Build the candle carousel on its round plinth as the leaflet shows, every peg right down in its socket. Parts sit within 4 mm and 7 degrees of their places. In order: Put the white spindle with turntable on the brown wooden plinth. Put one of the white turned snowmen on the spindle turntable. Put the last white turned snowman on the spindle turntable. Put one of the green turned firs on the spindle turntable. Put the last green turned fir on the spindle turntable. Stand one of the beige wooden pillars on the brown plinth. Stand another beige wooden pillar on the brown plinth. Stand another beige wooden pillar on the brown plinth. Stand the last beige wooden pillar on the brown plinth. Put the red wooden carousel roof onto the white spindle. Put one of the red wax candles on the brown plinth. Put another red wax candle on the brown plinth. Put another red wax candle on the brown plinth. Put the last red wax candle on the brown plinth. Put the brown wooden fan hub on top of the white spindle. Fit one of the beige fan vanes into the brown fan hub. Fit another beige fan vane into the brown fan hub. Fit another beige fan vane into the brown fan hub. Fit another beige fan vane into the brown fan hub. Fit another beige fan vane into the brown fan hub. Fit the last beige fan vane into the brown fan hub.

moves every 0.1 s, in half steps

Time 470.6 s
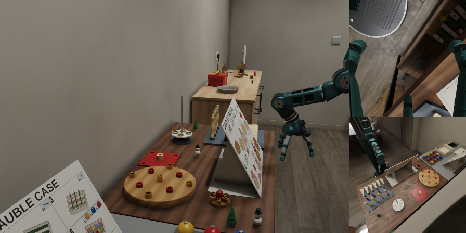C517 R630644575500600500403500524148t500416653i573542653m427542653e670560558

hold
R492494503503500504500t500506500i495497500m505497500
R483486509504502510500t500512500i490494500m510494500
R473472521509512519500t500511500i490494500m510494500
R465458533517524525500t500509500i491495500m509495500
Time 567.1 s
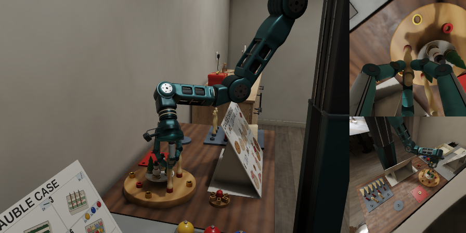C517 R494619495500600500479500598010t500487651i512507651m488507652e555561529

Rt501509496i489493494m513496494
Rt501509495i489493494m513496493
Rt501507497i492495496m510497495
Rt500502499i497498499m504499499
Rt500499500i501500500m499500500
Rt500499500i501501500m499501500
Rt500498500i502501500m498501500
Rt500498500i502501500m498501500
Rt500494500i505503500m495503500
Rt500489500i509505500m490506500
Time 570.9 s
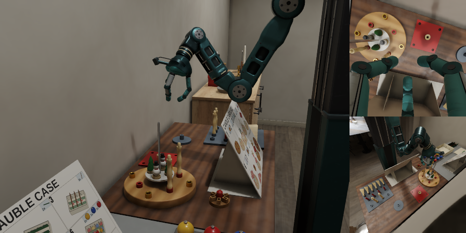C517 R498573549478597504553509584039t500472653i524514653m476514652e564566550

R537518608500542492500
R539522606500542492500
R541524606498540492500
R543524606496540492500
R545524604496540492500
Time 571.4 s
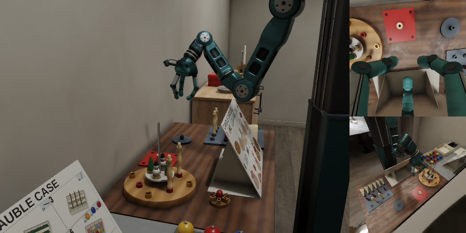C517 R508578574485599507578507562039t500472653i524514653m476514652e571568558

R549526602496540492500
R551528600496540492500
R553528600496540494500
R555528599496538494500
R559528597496538494500
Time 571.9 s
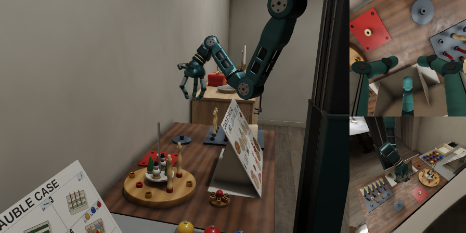C517 R521585601494600505595504530039t500472653i524514653m476514652e577568565

R559528595496536494500
R561528595496536496500
R563530593496534496500
R566534591498534496500
R566536587498532498500
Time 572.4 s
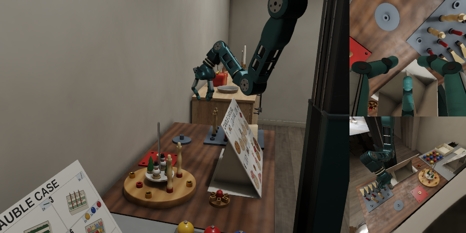C517 R538593628500600501600501495039t500472653i524514653m476514652e582566574

R562544581498528498500
R555548571500524500500
R543552554502518500500
R530550537502512500500
R515540519
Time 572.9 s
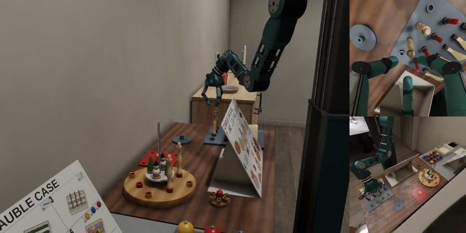C517 R551606644500600499597500476039t500472653i524514653m476514652e587564579

R504528508502502500500
R500516500
R500508500
R500504500
hold
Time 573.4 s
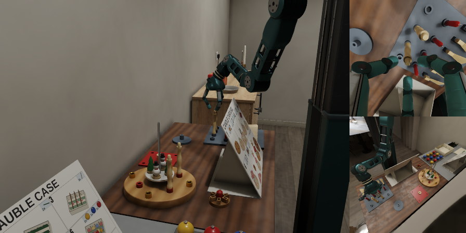C517 R552610646500600500597500475039t500472653i524514653m476514652e587564579

hold
hold
R500516498t500506500i494497500m504498501
R500532498500502500500t500512500i490494500m509495501
R500548498t500513500i489493500m510494500
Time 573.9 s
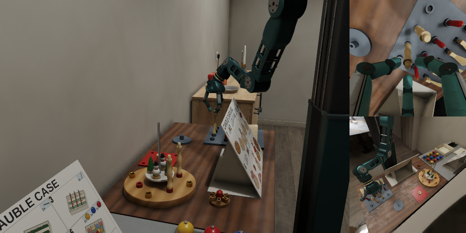C517 R552614645500600500597500474025t500480653i518510653m481511653e587565578

R500554498t500511499i489494499m512493499
R500548498t500504498i494497497m506497497
R500534498500500500500t500507497i490495495m510494495
Rt500510495i487492492m514492492
R500506500t500510495
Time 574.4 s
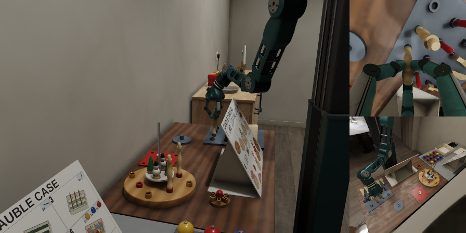C517 R552623645500600500597500474010t500487652i511507651m488507652e588565577

hold
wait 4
R500500498
R500488498
R496474498
R481464487500498500500
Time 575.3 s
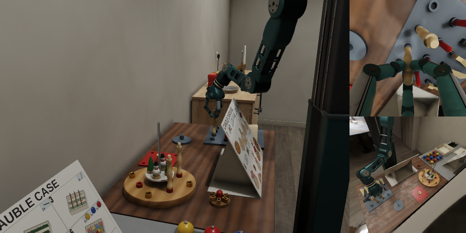C517 R552621645500600500597500474010t500487652i511507651m488507652e588565577

R461462472500494498500
R438474453500490498500
R421484440500486500500
R415494430500484500500
R416496428502484500500
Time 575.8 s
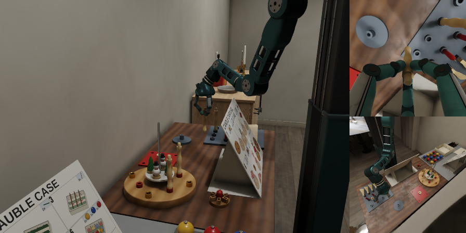C517 R536615633501600500599499484010t500487652i511507651m488507652e582567571

R420498424502484500500
R422498420500484502500
R424496418500484502500
R428498415500484502500
R430498415500484502500
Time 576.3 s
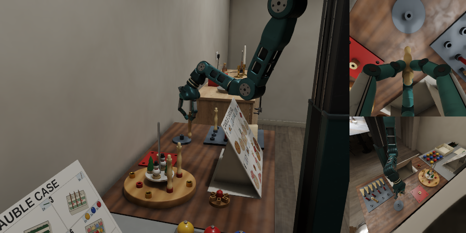C517 R516614612501600502600500498010t500487652i511507651m488507652e577569563

R432498413500482502500
R436498409500482502500
R439498407500482502500
R441498407498482502500
R443498405498482500500
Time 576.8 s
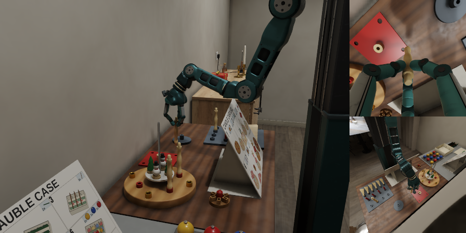C517 R499614588499600502599500514010t500487652i511507651m488507652e573569556

R445498403498482500500
R447498402498482502500
R451498400498484502500
R455498398498482500500
R457496398498482500500
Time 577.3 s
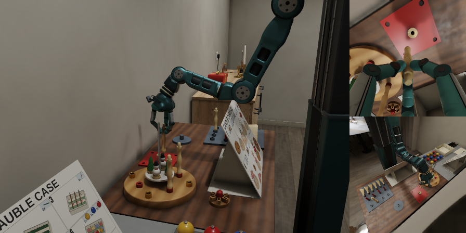C517 R486613562499600501596501529010t500487652i511507651m488507652e566568549

R459496398498482500500
R463496402498484500500i490493494m511492493
R470498407498486500500
R476498423498488500500t500510495i490493494m511492493
R481498437498490500500i490493494m511492493
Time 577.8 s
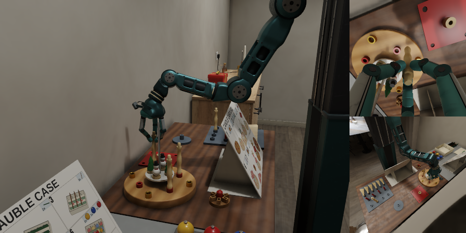C517 R478613540500600501591500541010t500487652i511507651m488507652e559565542

R488500457498492500500i490493494m511492494
R493502474i490493494m511492494
R495500486500498500500i490493494m511492494
R498500492i490493494m511492493
Ri490493494m511492493
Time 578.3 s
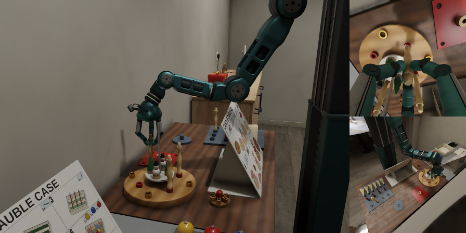C517 R476613531500600500589500546010t500487652i511507651m488507652e557564540

Ri490493494m511492493
Rm511492494
Rm511492494
Rm511492494
R498502502498500498500m511492494
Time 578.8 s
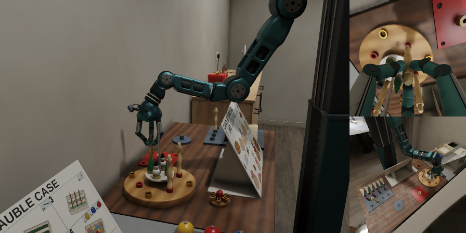C517 R476613531500600500589500546010t500487652i511507651m488507652e557564540

R498504502498500496500m511492494
R498506502m511492494
R500512500i490493495m511492494
R500514500i490493495m511492494
R500516500m511492494
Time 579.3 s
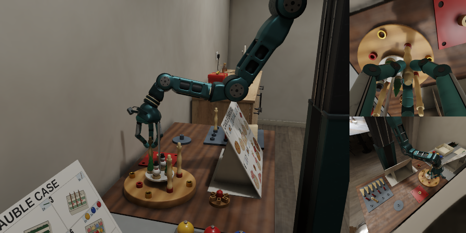C517 R476616531502600499589499546010t500487652i511507652m488507652e556563540

R500516500i490493494m511492493
R500514500i490493494m511492493
R500508500i490493494m511492493
Ri490493494m511492493
Ri490493494m511492494
Ri490493494m511492494
Rt500508496i493495496m508494495
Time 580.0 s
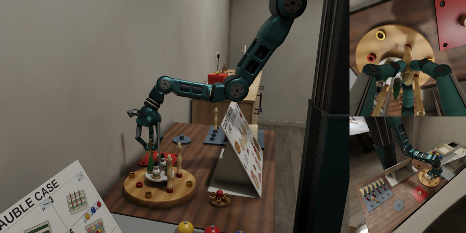C517 R476618531502600499589499546012t500486652i512507652m487508652e556563540

Rt500503499i497498499m503498499
Rt500499500i501500500m499500500
Rt500499500i501501500
Rt500498500i502501500m499501500
Rt500498500i502501500m498501500
Rt500494500i505503500m495503500
Rt500488500i510506500m490506500
Rm492505500
hold
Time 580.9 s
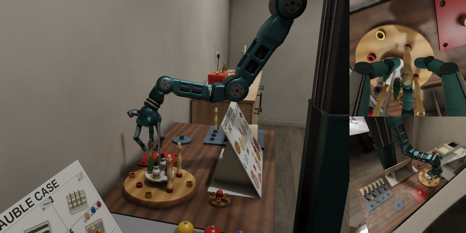C517 R476618531502600499589499546033t500475652i521512652m478513652e556563540

hold
hold
hold
hold
hold
R500498500
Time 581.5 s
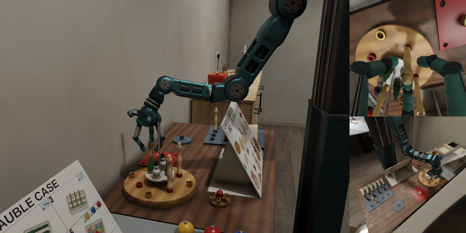C517 R476618531502600499589499546038t500473652i524514652m476514652e556563540

R500494500
R500482500
R500468500
R500452500
R500442504
